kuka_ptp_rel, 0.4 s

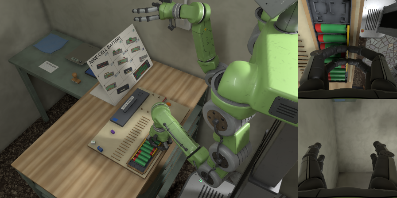R joints -4 -6 58 109 147 97 61, 613 -182 549, 98 0 -18, 0 100 0, 126, tips 18 -74 147, 18 74 147, -18 74 147, -18 -74 147. L joints -18 -16 11 113 127 138 146, 358 113 36, 0 0 -100, -100 -1 0, 0, tips 18 7 130, 18 -7 131, -18 -7 131, -18 7 131. Torso joints 814. Base. Camera 51 703 1120, 35 -57 -75, -85 -52 0

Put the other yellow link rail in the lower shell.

L: PTP_REL {A1 -1.55, A2 0.32, A3 0.27, A4 -0.90, A5 -2.35, A6 1.03, A7 0.24}
L: SET_index({index_x 0.0, index_y 0.0, index_z 1.1})
L: SET_ring({ring_x 0.0, ring_y -1.7, ring_z -1.9})
